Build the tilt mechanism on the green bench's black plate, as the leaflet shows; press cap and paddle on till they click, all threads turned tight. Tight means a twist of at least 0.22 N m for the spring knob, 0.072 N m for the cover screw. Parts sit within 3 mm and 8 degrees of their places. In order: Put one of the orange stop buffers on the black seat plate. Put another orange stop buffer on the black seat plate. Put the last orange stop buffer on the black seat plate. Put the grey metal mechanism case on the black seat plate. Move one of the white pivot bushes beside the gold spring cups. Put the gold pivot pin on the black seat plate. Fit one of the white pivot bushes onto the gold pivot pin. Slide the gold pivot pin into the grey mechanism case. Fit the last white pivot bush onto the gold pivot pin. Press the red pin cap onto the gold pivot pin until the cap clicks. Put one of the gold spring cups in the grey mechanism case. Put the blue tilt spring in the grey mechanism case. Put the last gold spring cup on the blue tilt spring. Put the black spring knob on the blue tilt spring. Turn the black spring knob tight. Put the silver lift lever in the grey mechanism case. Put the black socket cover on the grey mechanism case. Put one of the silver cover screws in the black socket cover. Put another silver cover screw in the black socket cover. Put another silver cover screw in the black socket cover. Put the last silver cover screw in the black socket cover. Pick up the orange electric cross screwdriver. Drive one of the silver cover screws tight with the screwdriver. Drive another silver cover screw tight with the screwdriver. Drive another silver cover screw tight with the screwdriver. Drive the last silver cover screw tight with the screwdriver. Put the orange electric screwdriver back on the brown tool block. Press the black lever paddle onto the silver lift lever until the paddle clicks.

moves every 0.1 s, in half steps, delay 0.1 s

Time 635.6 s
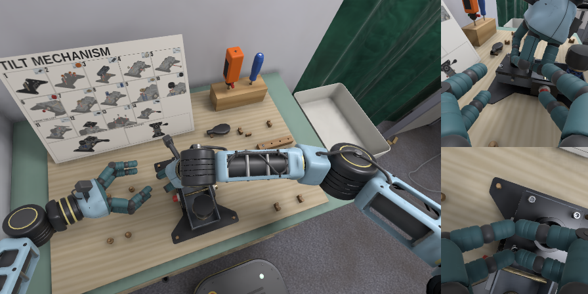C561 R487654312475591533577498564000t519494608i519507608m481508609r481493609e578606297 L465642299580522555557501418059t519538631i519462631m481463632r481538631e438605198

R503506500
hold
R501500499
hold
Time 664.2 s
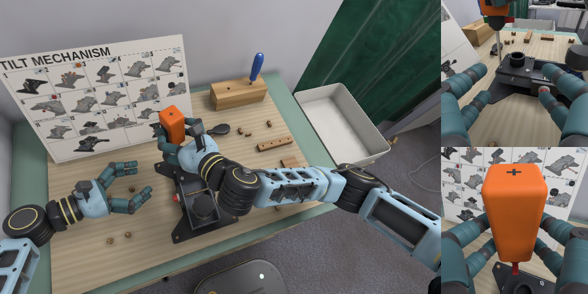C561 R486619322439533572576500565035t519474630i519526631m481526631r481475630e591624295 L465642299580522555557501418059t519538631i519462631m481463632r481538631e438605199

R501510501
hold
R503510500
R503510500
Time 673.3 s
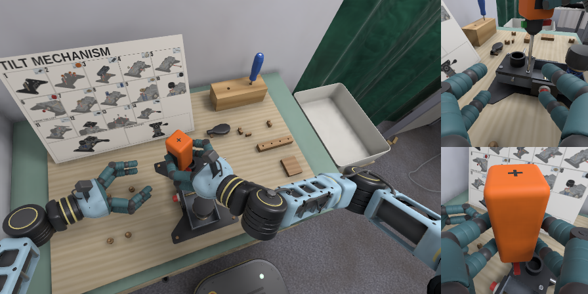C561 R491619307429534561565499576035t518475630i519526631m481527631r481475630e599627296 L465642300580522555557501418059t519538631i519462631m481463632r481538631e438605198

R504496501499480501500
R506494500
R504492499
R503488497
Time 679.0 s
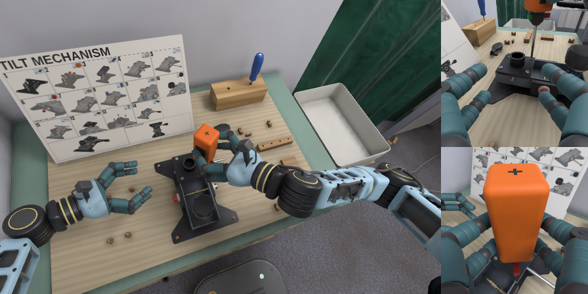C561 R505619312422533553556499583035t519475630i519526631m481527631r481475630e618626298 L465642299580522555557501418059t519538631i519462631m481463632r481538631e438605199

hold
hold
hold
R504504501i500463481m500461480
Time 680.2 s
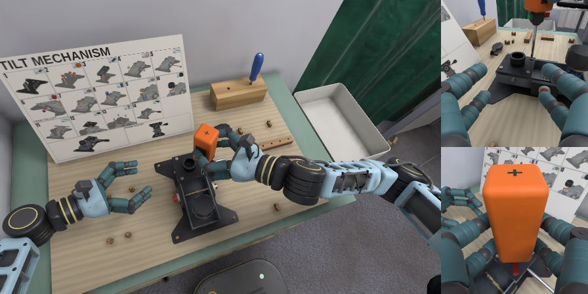C561 R505619312416534543545499589035t519475629i519526631m481526631r481475630e623623300 L465642300580522555557501418059t519538631i519462631m481463632r481538631e438605198

R503488497
R503484497
R503482500
R501482507
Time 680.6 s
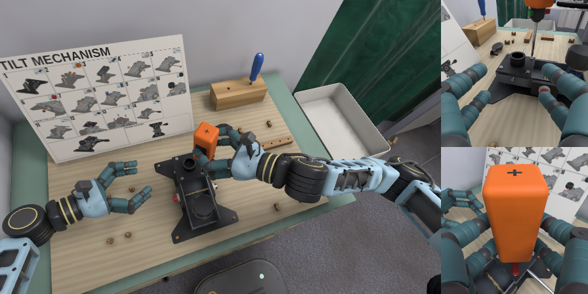C561 R505617312416534543545499589035t519475629i519526631m481526631r481475630e623622301 L465642299580522555557501418059t519538631i519462631m481463632r481538631e438605198

R496486518
R489490540e492482511
R480496559e491478514
R479500569
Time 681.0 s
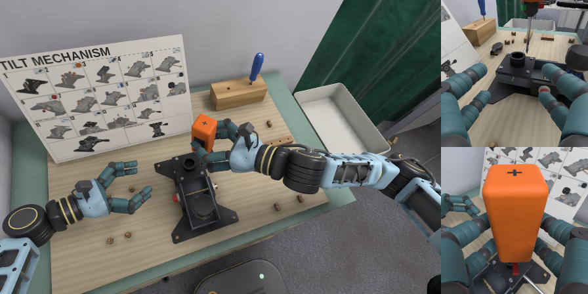C561 R502615318416534543545499589035t519475629i519526631m481526631r481475630e621619302 L465642299580522555557501418059t519538631i519462631m481463632r481538631e438605198

R482500564
R490500544
hold
hold
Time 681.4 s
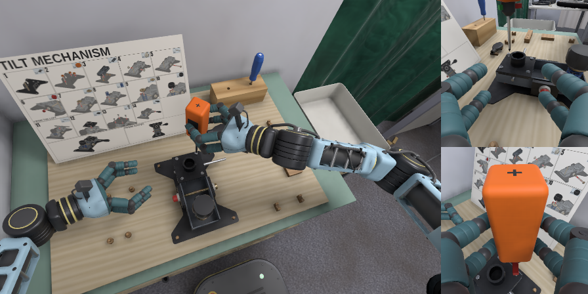C561 R499616327416534543545499589035t519475629i519526631m481526631r481475630e619617304 L465642300580522555557500418059t519538631i519462631m481463632r481538631e438605198

hold
R503504497
R503510497
R504514496
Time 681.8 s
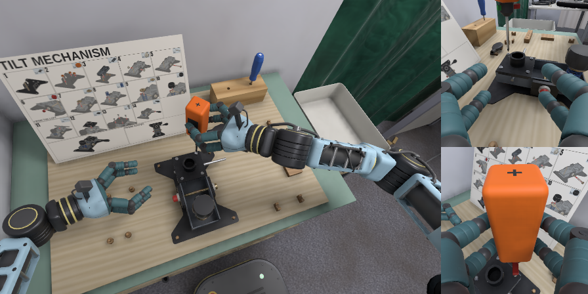C561 R499617327416534543545499589035t519475629i519526631m481526631r481475630e620618303 L465642299580522555557500418059t519538631i519462631m481463632r481538631e438605198

R504512496
R503512497
R503512497
R503512500
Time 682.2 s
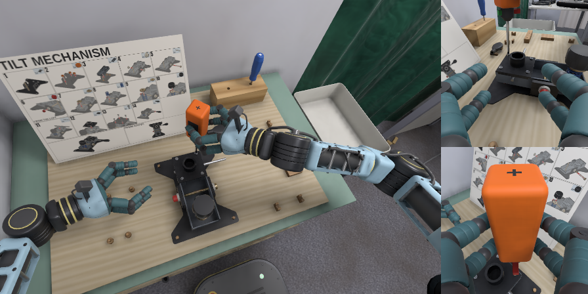C561 R500618327416534543545499589035t519475629i519526631m481526631r481475630e620619303 L465642299580522555557501418059t519538631i519462631m481463632r481538631e438605198

R503512500
hold
hold
R501512501
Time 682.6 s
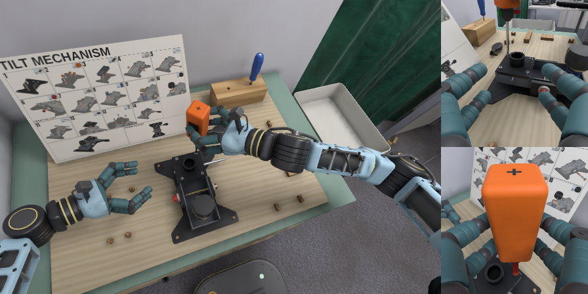C561 R500618327416533543545499589035t519475629i519526631m481526630r481475630e620619302 L465642299580522555557501418059t519538631i519462631m481463632r481538631e438605199

Rt500523492i499464482m499463482r499535484
hold
hold
hold
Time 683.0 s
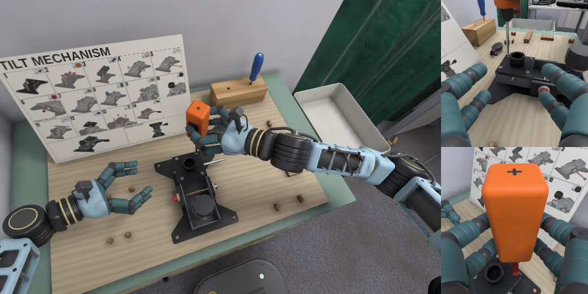C561 R500619327416533543545499589035t519475629i519526631m481526631r481475630e620619302 L465642299580522555557501418059t519538631i519462631m481463632r481538631e438605199

hold
R503512500
hold
hold
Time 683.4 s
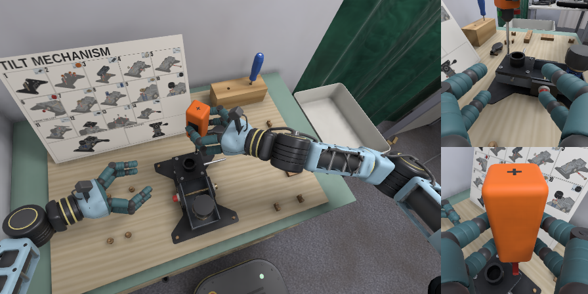C561 R500619327416533543545499589035t519475629i519526631m481526631r481475630e620620302 L465642299580522555557501418059t519538631i519462631m481463632r481538631e438605198

hold
hold
hold
hold
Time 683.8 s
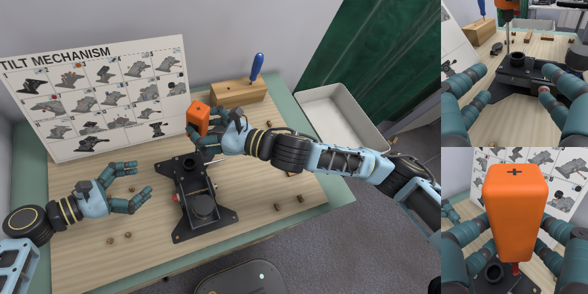C561 R500619327416533543545499589035t519475629i519526631m481526631r481475630e620620302 L465642299580522555557501418059t519538631i519462631m481463632r481538631e438605198

hold
hold
hold
R503512500
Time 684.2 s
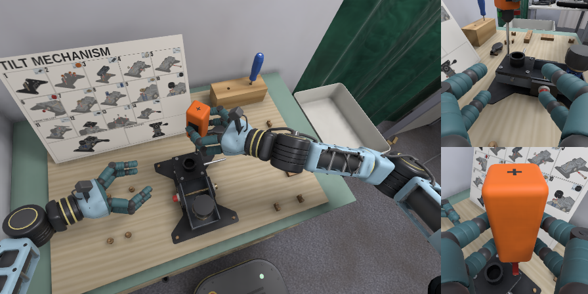C561 R500619327416533543545499589035t519475629i519526631m481526631r481475630e620620302 L465642299580522555557501418059t519538631i519462631m481463632r481538631e438605198

hold
hold
hold
hold
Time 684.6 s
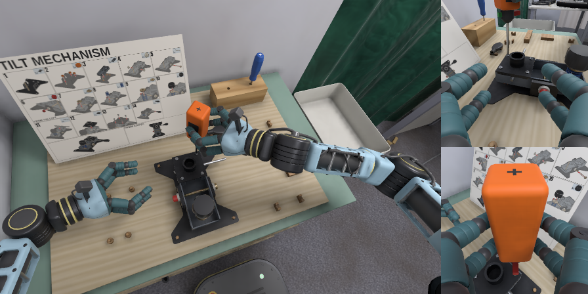C561 R500619327416533543545499589035t519475629i519526631m481526631r481475630e620620302 L465642299580522555557501418059t519538631i519462631m481463632r481538631e438605198

hold
hold
hold
hold
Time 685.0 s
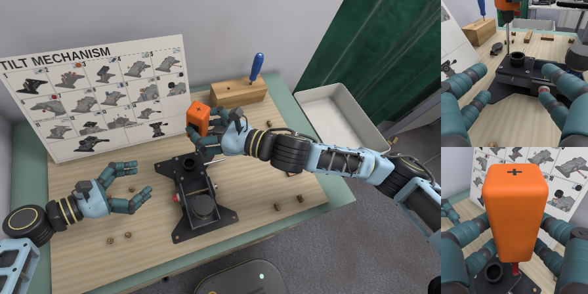C561 R500619327416533543545499589035t519475629i519526631m481526631r481475630e620620302 L465642299580522555557501418059t519538631i519462631m481463632r481538631e438605198

hold
hold
hold
hold
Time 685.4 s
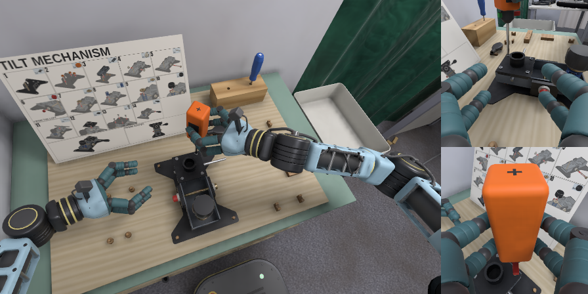C561 R500619327416533542545499590035t519475629i519526631m481526631r481475630e620620302 L465642299580522555557501418059t519538631i519462631m481463632r481538631e438605198

R501510501
hold
hold
R504510501
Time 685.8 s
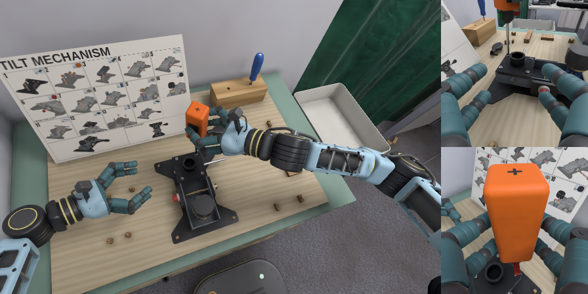C561 R499619327415533541543498590035t519475629i519526631m481527631r481476630e620619302 L465642299580522555557501418059t519538631i519462631m481463632r481538631e438605198

hold
hold
R504504501
R504498501
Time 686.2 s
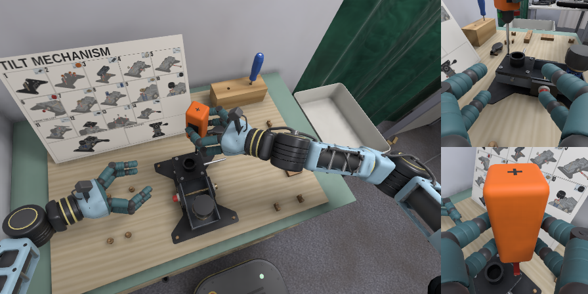C561 R500619327415534542544499590035t519475629i519526631m481527631r481475630e620619302 L465642299580522555557501418059t519538631i519462631m481463632r481538631e438605198

R504496501
R503496500497502500500
R504498501497488500500e511480508
R504496501499478501500
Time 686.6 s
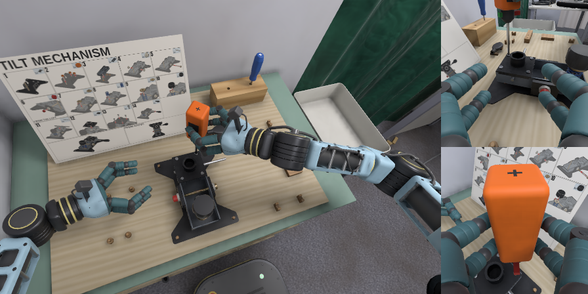C561 R500619327415534539542499591035t519475629i519526631m481527631r481475630e621618303 L465642300580522555557501418059t519538631i519462631m481463632r481538631e438605198

R504496501500480500500
R504494501
R504490499500496500500
R503488497
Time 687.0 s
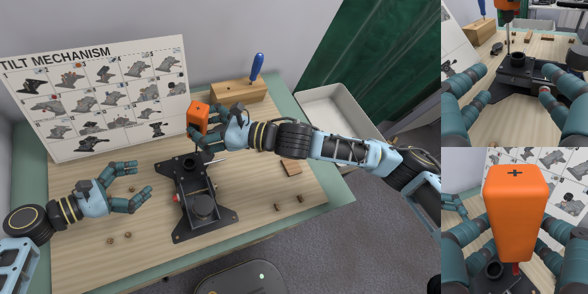C561 R500619327412535532533499594035t519475629i519526631m481526631r481475630e623615304 L465642300580522555557500418059t519538631i519462631m481463632r481538631e438605198

R503484497
R503478497
R504462499
R506448503500502500500e496470513
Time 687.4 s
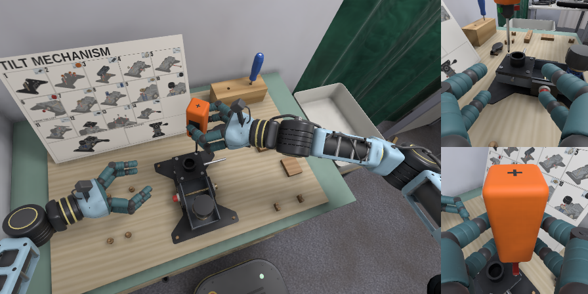C561 R500615327412534531533500594035t519475629i519526631m481526631r481475630e623613305 L465642299580522555557500418059t519538631i519462631m481463632r481538631e438605198

R513448524497510497500
R523456551496522493500
R534472582493534490500
R541484603493544487500
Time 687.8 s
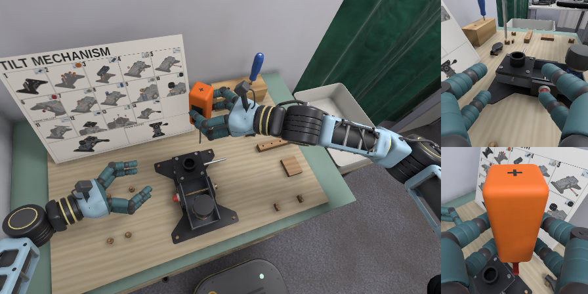C561 R503608335417539540543500590035t519475629i519526631m481526631r481475630e622608307 L465642299580522555557501418059t519538631i519462631m481463632r481538631e438605198

R547492615494550489500e480480508
R548494619497554492500e477480508
R549494620501556496500e473484507
R549494620504556499500e467490504
